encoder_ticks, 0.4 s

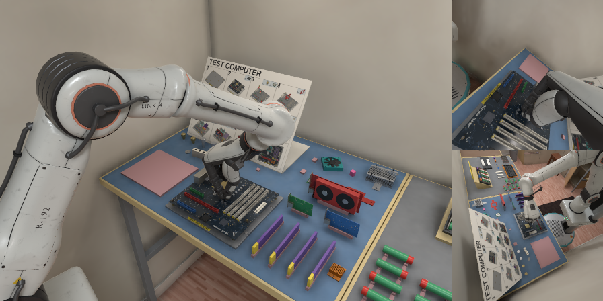R joints -1 29 93 13 86 -145, 580 131 42, 0 0 -100, -25 97 0, 0, tips 18 58 176, 25 70 177, 9 62 93, -14 58 83, -30 58 75. Torso joints 406. Base. Camera 165 -453 667, 49 67 -56, 79 -61 -4
2040,2380,3103,2192,3031,393,0,18,58,176,25,70,177,9,62,93,-14,58,83,-30,58,75,406,0,0,2048

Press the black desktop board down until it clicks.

2041,2362,3099,2177,3050,395,8,21,45,177,22,89,178,9,62,105,-14,57,92,-30,56,80,405,0,0,2048
